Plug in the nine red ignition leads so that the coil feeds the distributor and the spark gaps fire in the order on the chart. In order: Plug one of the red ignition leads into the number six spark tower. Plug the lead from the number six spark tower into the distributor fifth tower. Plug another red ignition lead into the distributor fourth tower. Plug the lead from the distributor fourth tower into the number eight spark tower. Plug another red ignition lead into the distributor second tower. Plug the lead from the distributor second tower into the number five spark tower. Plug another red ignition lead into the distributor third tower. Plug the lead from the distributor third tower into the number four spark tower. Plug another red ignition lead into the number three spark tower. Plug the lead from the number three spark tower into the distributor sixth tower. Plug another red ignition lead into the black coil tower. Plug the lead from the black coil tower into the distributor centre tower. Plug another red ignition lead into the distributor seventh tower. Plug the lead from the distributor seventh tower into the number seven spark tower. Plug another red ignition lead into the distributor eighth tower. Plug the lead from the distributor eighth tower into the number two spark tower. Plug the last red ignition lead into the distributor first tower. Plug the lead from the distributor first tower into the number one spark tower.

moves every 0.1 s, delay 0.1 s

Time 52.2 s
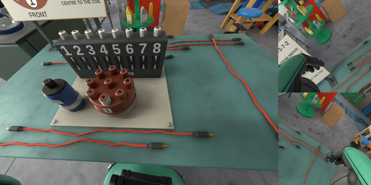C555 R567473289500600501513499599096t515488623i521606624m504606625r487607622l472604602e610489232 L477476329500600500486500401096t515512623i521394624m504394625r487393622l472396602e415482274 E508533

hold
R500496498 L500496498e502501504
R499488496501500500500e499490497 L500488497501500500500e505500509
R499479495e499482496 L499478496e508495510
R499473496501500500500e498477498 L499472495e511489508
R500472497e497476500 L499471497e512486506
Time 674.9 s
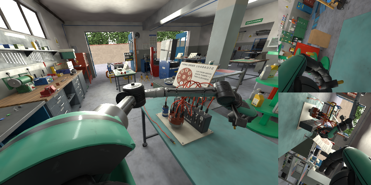C524 R631549224574532560436505576024t515527624i523566626m506567625r490540566l479539560e557526115 L604581335521589540404510527008t514464624i524441625m506442625r490457556l478459551e490545346 E560522

L476480495512520494500t505476490
L475480496512520493500
L475480496512519493500
L475480496512519493500
L475480497512520494500
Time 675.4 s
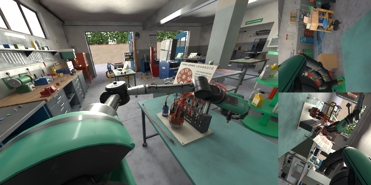C524 R631549224574532560436505576024t515527624i523566626m506567625r490540566l479539560e557526115 L592569333547574547422511561008t515464624i524441625m506442625r490457556l478459551e471543348 E560522

L475482498511519494500
L481486499509515495500
L487490499506510497500
L494495499503505499500
L499498500t503483494i497510497m500507497r500499500
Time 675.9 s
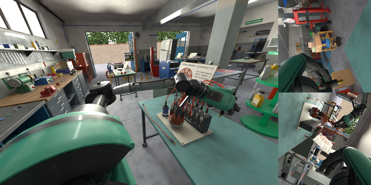C524 R631549224574532560436505576024t515527624i523566626m506567625r490540566l479539560e558526115 L582561331567560543444504583008t515464624i524441625m506442625r490457556l478459551e456542347 E560522

hold
hold
hold
hold
hold
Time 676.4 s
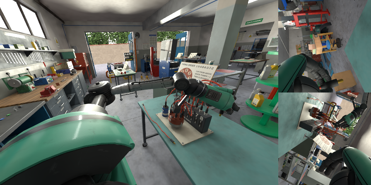C524 R631549224574532560436505576024t515527624i523566626m506567625r490540566l479539560e557526115 L582560331568560542445503583008t516465624i523440626m506442625r490457556l478458551e455542347 E560522

hold
B499503499
B498506497
B497510495
B497513494
B496517493
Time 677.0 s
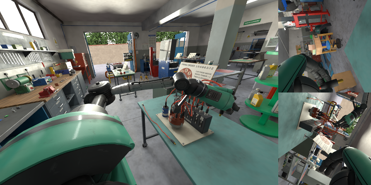C524 R631550224574532560436505577024t515527624i523566626m506567625r490540566l479539560e558526115 L582560331568560543445503583008t516465624i523440626m506442625r490457556l478458551e455542346 E560522

B495520492
B494523490
B493526488
Lt501483494m500506497 B492530486
B491533485
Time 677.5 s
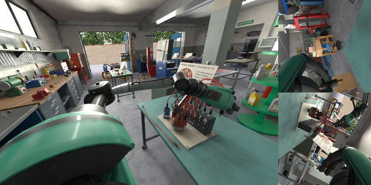C524 R631550224574532560436505576024t515527624i523566626m506567625r490540566l479539560e559526114 L582560331568560542445503583008t516465624i523440626m506442625r490457556l478458551e456542346 E560522

B491535484
B490538483
B490541482
B489543481
B489545480
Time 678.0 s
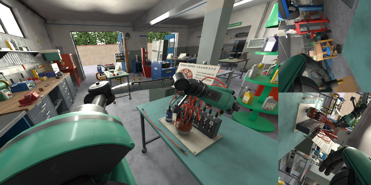C524 R631550224574532560436505576024t515527624i523566626m506567625r490540566l479539560e557526115 L582560331568560543445503583008t515465624i523440626m506442625r490457556l478458551e455542347 E560522

B488548479
B487550478
B487551477
B487552476
B486554476
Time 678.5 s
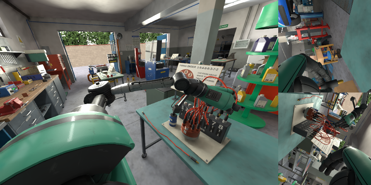C524 R631549224574532560436505576024t515527624i523566626m506567625r490540566l479539560e560526113 L582560331568560542445503583008t515465624i523440626m506442625r490457556l478459551e457542344 E560522

B486555476
B486556475
B486557475
B486558475
B486558474
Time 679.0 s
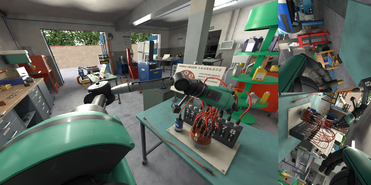C524 R631549224574532560436505576024t515527624i523566626m506567625r490540566l479539560e561526113 L582560331568560543445503583008t515465624i523440626m506442625r490457556l478458551e457542344 E560522

B485557474
B485557474
B486557475
B486557475
B486555475
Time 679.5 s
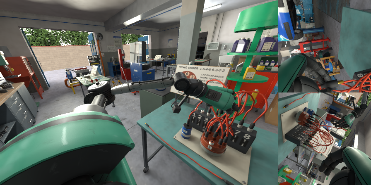C524 R631549224574532560436505576024t515527624i523566626m506567625r490540566l479539560e561526113 L582560331568560543445503583008t515464624i523440626m506442625r490457556l478458551e457542344 E560522

B487554476
B487553477
B487552477
B487550477
B488548478
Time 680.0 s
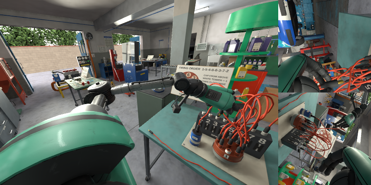C524 R631549224574532560436505576024t515527624i523566626m506567625r490540566l479539560e560526113 L582560331568560542445503583008t515464624i523440626m506442625r490457556l478458551e456542344 E560522

B488546480
B489544481
B490542481
B490539482
B490536484
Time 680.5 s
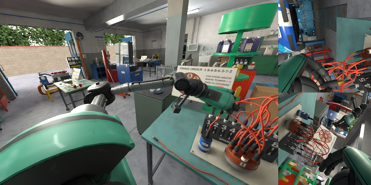C524 R631549224574532560436505576024t515527624i523566626m506567625r490540566l479539560e560526114 L582560331568560542445504583008t515464624i523440626m506442625r490457556l478458551e456542345 E560522

B491533486
B492531487
B493528488
B494524489
B495520490
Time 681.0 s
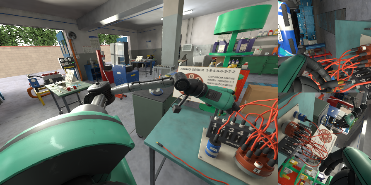C524 R631549224574532560436505576024t515527624i523566626m506567625r490540566l479539560e559526114 L582560331568560542445504583008t515464624i523440626m506442625r490457556l478458551e456542345 E560522

B495517492
B496514494
B497511495
B498508496
hold
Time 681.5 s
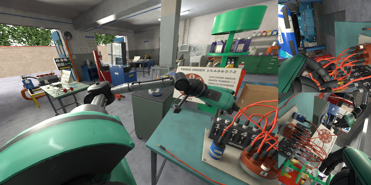C524 R631549224574532560436505577024t515527624i523566626m506567625r490540566l479539560e558526114 L582560331568560542445504583008t515464624i523440626m506442625r490457556l478458551e456542346 E560522

hold
hold
hold
hold
hold
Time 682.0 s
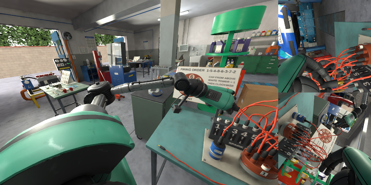C524 R631550224574532560436505577024t515527624i523566626m506567625r490540566l479539560e557526115 L582560331568560542445503583008t515464624i523440626m506442625r490457556l478458551e455542347 E560522

hold
hold
hold
hold
E498500
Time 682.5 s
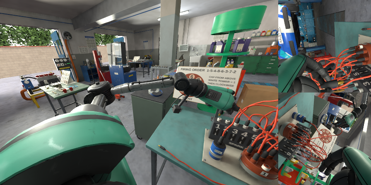C524 R631549224574532560436505577024t515527624i523566626m506567625r490540566l479539560e557526115 L582560331568560542445503583008t515464624i523440626m506442625r490457556l478458551e455542347 E560522

E485500
E459500
E426500
E393500
E369500
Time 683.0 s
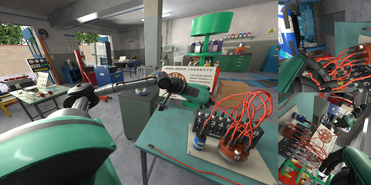C524 R629549248561532573423505563024t515527624i523566626m506567625r490540566l479539560e577526128 L561560345559560554430503571008t515464624i523440626m506442625r490457556l478458551e434542336 E549522

E358500
Lt503484495i499510496m499506498 E360500
E376500
E404500
E440500
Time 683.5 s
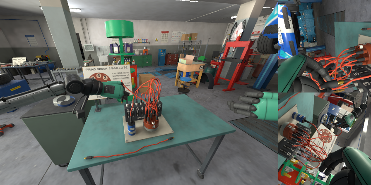C526 R584549328499532595400505498024t515527624i523566626m506567625r490540566l479539560e623525203 L469559357509560580400503509008t515465624i524441625m506442625r490457556l478458551e379541268 E509522

hold
hold
hold
hold
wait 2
L493500507501501499500
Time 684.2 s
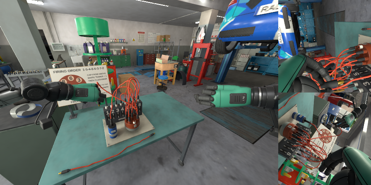C526 R568549340485532594402505483024t515527624i523566626m506567625r490540566l479539560e626525222 L450559351497560580400503494008t515465624i524441625m506443625r490457556l478458551e374541249 E500522

L484501515502502499500
L475503525503503498500
L470505533504504498500
L472506539505505497500
L477509542505505497500
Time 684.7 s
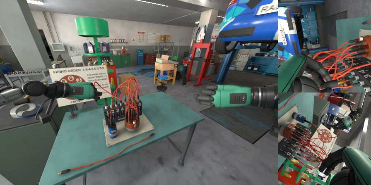C526 R568549340485532594402505483024t515527624i523566626m506567625r490540566l479539560e626525222 L441560361502557582400506498008t515465624i524441625m506443625r490457556l478458551e374543251 E500522

L487513544504504498500
L497517545504503499500t503483493i498510496
L506521543504503499500t503481493i498511496m500506497
L512524540504503499500t503479492i498512495m500507496e525515535
L515528537503502499500t504477491i498513495m500509496
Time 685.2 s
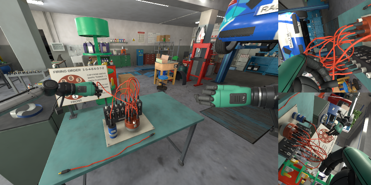C526 R568549340485532594402505483024t515527624i523566626m506567625r490540566l479539560e626525222 L436568384511551585401511506008t515464624i524441625m506443625r490457556l478458551e383550266 E500522

L516531534
L515536528501500500500
L513538523
L509532516
L506521510
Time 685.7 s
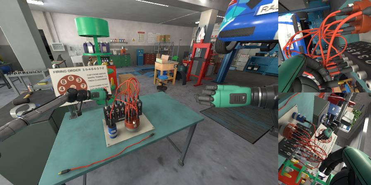C526 R568549340485532594402505483024t515527624i523566626m506567625r490540566l479539560e626525221 L444585401514549586401512509007t515464624i525441625m506443625r490457556l478458551e398560281 E500522

L502510504t503478491i497511496m500510495
Lt502482493i497509497m500508496
L500500499
hold
Lt502482494
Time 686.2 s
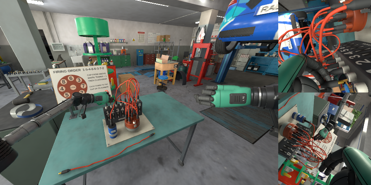C526 R568549340485532594402505483024t515527624i523566626m506567625r490540566l479539560e626525222 L445591403513548587401512509007t515464624i524441625m507443625r490457556l478458551e402563284 E500522

L500501500
L502503500498501500500
L504505500496501499500
L503505500
L501504500
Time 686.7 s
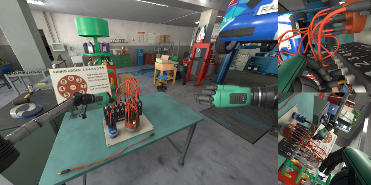C526 R568549340485532594402505483024t515527624i523566626m506567625r490540566l479539560e626525222 L446593403515550585401513509007t515464624i524441625m507443625r490457556l478458551e404563284 E500522

L500503500
L500503500
L500504500e500499501
L500505500e500499500
hold
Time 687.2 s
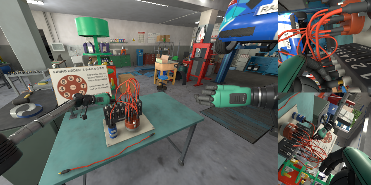C526 R568549340485532594402505483024t515527624i523566626m506567625r490540566l479539560e626525222 L447595403515551585401513509007t515464624i524441625m506443625r490457556l478458551e404563285 E500522

Lt503479492i498511497m499509496
L500502500t503477491i498512496m499510495
Lt503474489i498514495m499511494
Lt504471487i498516494m499513493
L499504500499500499500t505468485i497517493m499515492
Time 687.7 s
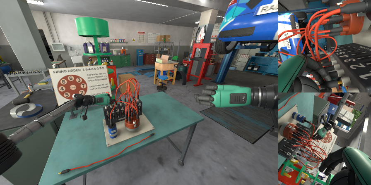C526 R568549340485532594402505483024t515527624i523566626m506567625r490540566l479539560e626525222 L447595403515551585401513509007t514464624i524441626m506443625r490457556l478458551e404563285 E500522

L499506501498500498500t505468484
L498508501496500497500
L499509501496500497500
L499507502497500498500
hold
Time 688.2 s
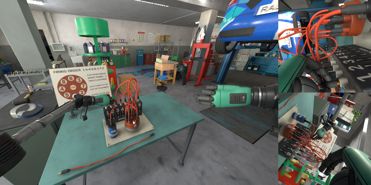C526 R568549340485532594402505483024t515527624i523566626m506567625r490540566l479539560e626525222 L446597404517553583402518509006t513463624i523441625m503443625r490457556l478458551e406564286 E500522

hold
hold
L499508501498500499500
L498510501496500498500
L498512501495500498500
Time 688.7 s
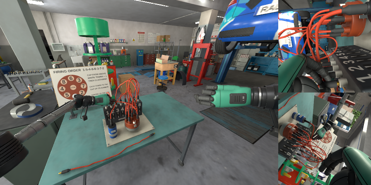C526 R568549340485532594402505483024t515527624i523566626m506567625r490540566l479539560e626525222 L446597404518554582402519508006t512463623i523441625m503443625r490457556l478458551e407564287 E500522

L498513502496500498500
hold
hold
hold
hold
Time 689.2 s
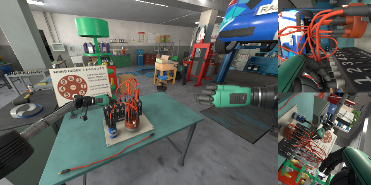C526 R568549340485532594402505483024t515527624i523566626m506567625r490540566l479539560e625525222 L446598404520557580403523508005t511461623i523440626m503442625r490457556l478458551e409564288 E500522

L499506500501499504500
L500504500504499506500
L500502499506500506500
L501500498506500506500
L501500499504500504500
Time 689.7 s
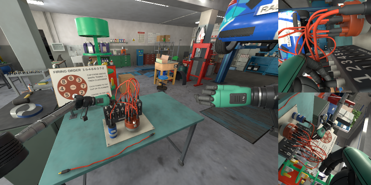C526 R568549340485532594402505482024t515527624i523566626m506567625r490540566l479539560e626525222 L446598404517555582402518508005t512462623i523440626m503443625r490457556l478458551e406564286 E500522

hold
hold
L500499499
L500498499
L500498500
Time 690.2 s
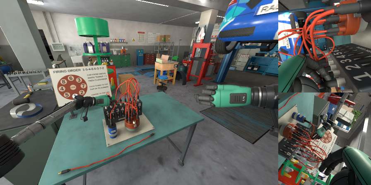C526 R568549340485532594402505483024t515527624i523566626m506567625r490540566l479539560e626525222 L446598403515552584401514509005t513462623i523440626m503444625r490457556l478458551e405564285 E500522

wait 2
Lt505470486i497519493
Lt504478491i498514495m502509495r500501502l500501501
Lt502495498i499504498m503499498r500501504l501502506
Lt501508500i499497499m503492500r500504507l501502505
Lt500510501i499496500m502491501r500502507
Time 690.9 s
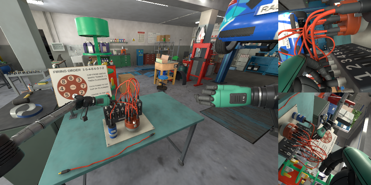C526 R568549340485532594402505483024t515527624i523566626m506567625r490540566l479539560e626525221 L446597403515552584401514509007t515463624i524439626m505442625r490458559l479460554e405564285 E500522

Lt500510501i499496500m501492501r500501505l500500502
Lt500505501i500497500m501494501r500499503l500500502
Lt500501500r500500502
L500499498t500499500l500500502
L498493489500501500500
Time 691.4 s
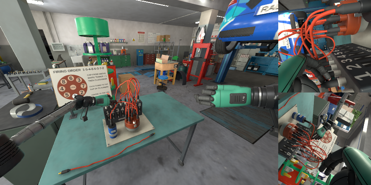C526 R568549340485532594402505483024t515527624i523566626m506567625r490540566l479539560e626525222 L446597403514551585401514509024t515473624i524434625m507433625r490459565l479461558e405564285 E500522

L494487477499501500500t500499500i500501500
L487485459496500500500m500501500e458486468
L485487448493500500500i500501500m499502500e455480461
L489493462494500500500i500501500
L497498485
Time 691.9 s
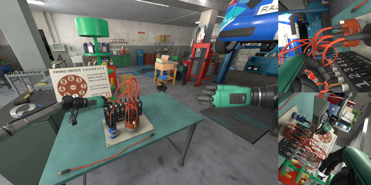C526 R568549340485532594402505482024t515527624i523566626m506567625r490540566l479539560e626525222 L442592388514556582401513508022t515471624i524435625m507434625r490460566l478461559e389559272 E500522

Lm500501500
hold
hold
hold
L499498499
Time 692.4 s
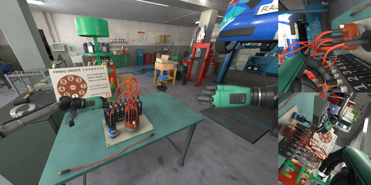C526 R568549340485532594402505482024t515527624i523566626m506567625r490540566l479539560e626525221 L441592384515558580401514508021t515471624i524435625m506435625r490460566l478461559e387558269 E500522

hold
hold
hold
L492498474492496500500t500501500i500499500m500498500
L486495450485493499500
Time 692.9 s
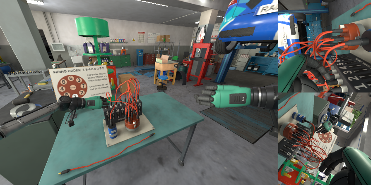C526 R568549340485532594402505483024t515527624i523566626m506567625r490540566l479539560e626525221 L441592383514559580401514507021t515471624i524435625m506435625r490460566l478461559e387558269 E500522

L489493446482490498500m500499500
L499494457482488497500i500499500
L508496469482487496500
L515498478482487495500
L520500484483486495500
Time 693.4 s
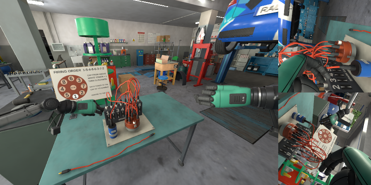C526 R568549340485532594402505482024t515527624i523566626m506567625r490540566l479539560e626525222 L439590360503580559403517483023t515472624i524434625m506434625r490460566l478461559e376548255 E500522

L522500488485485495500
L526500490486485495500e506493514
L529502493486484494500e507493516
L532503496486482494500
L535505498487481494500
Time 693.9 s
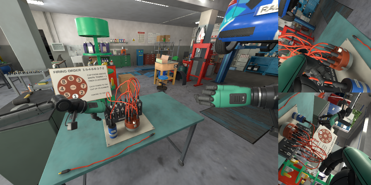C526 R568549340485532594402505483024t515527624i523566626m506567625r490540566l479539560e626525222 L452591354498593535414517452023t515472624i524434625m506434625r490460566l478461559e378545260 E500522

L537506500488480494500
L539507501489479493500
L541509502491477493500
L543511503492475493500
L545514505493474492500e533507533
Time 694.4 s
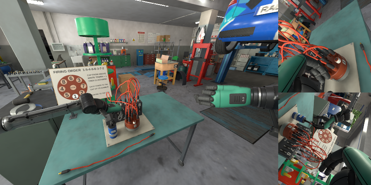C526 R568549340485532594402505483024t515527624i523566626m506567625r490540566l479539560e626525222 L470595353499599516436512424023t515472624i524434625m506434625r490460566l478461559e388546274 E500522

L545516506494473492500
L544518507495472492500
L543520507497472492500
L541523507498472492500
L539526507499472492500e548520518
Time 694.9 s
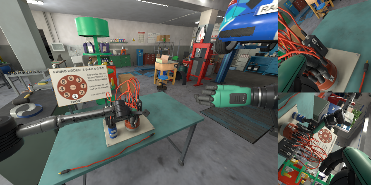C526 R568549340485532594402505483024t515527624i523566626m506567625r490540566l479539560e626525222 L496605356509599507487508401023t515472624i524434625m506434625r490460566l478461559e408552290 E500522

L537529507501472492500e550521514
L535533507502472493500e552523509
L532540506503472493500e554527504
L527544506504473494500e554527498
L518540504504478496500e543523494
